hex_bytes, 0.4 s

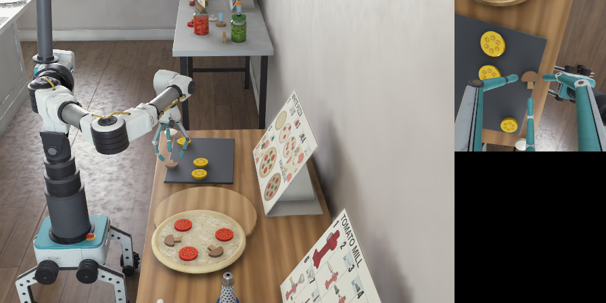R -206 1010 1717, 0 100 0, -95 0 30, 64, tips 0 -38 200, 34 19 199, -33 19 199. Base. Camera 1066, 0 50 86, 100 0 0

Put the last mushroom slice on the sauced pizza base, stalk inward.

80B7FB981800800800A498008138007F47FA80080C7F3800800800800
